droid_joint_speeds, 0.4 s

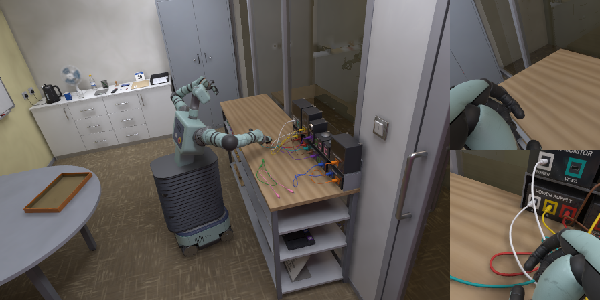R joints 135 112 -129 128 -108 26 -119, 515 -282 49, 7 57 -82, 99 -12 0, 12, tips 14 22 90, 14 57 91, 5 37 62. L joints 155 121 -100 131 -141 113 -110, 472 402 242, 46 -25 -85, -48 -88 1, 19, tips 14 -17 90, 14 -61 92, 5 -36 62. Torso joints 97. Base. Camera -304 -1812 1013, 28 82 -49, 91 -39 -13

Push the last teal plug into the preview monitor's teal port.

[0.00, 0.00, 0.00, -0.01, 0.02, -0.01, -0.02, 0.85, 0.000, 0.000, 0.000, 0.000, 0.000, 0.000, 0.000, 0.000, 0.000, 0.00, -0.01, 0.00, 0.00, 0.00, 0.01, 0.01, 0.77, 0.000, 0.000, 0.000, 0.000, 0.000, 0.000, 0.000, 0.000, 0.000, 0.000, -0.033, 0.139, 0.175]
